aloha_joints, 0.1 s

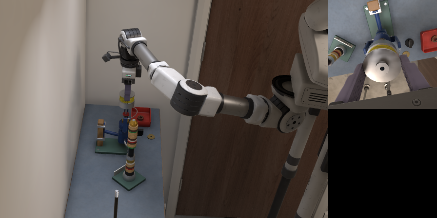R joints -31 105 88 86 75 93 114, 787 -128 266, -1 0 -100, 18 -98 -1, 56. Torso joints 652. Camera 544 1287 1189, 6 -82 -56, -98 -14 10
[-0.538, 1.827, 1.543, 1.501, 1.314, 1.622, 1.986, 0.51, 0.652]

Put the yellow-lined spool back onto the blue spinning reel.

[-0.543, 1.812, 1.555, 1.513, 1.329, 1.604, 1.982, 0.42, 0.652]
